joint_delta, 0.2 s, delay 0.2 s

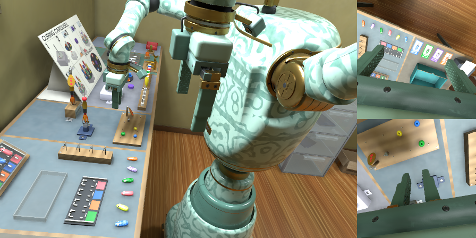R joints 108 28 -114 105 -110 81 -114, 459 -115 129, 1 0 -100, 26 96 0, 22. L joints 6 129 23 123 164 -101 70, 339 312 382, 0 0 -100, 0 100 0, 110. Torso joints 319. Base. Camera 456 663 578, -24 -81 -53, -97 18 16

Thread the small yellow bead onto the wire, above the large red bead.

R447530470620399464692500 L500500500500499500500500 B500500500
